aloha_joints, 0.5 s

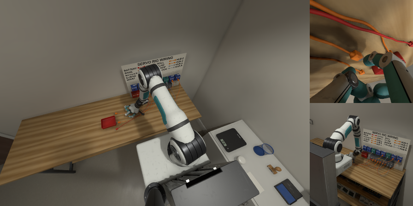R joints -9 64 99 -95 -40 26, 561 245 36, 6 66 -75, 6 75 66, 36, tips 0 28 100, 18 -5 147, 16 20 108, -15 19 106, -18 -5 146. Torso joints 875. Camera 11 165 949, 53 -19 -83, -33 -95 0
[-0.162, 1.117, 1.728, -1.661, -0.698, 0.446, 0.23, 0.000, 0.028, 0.100, 0.018, -0.005, 0.147, 0.016, 0.020, 0.108, -0.015, 0.019, 0.106, -0.018, -0.005, 0.146, 0.875]

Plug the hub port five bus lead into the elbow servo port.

[-0.163, 1.166, 1.694, -1.645, -0.696, 0.426, 0.23, 0.000, 0.028, 0.100, 0.017, -0.005, 0.147, 0.016, 0.021, 0.107, -0.015, 0.019, 0.107, -0.018, -0.004, 0.146, 0.875]
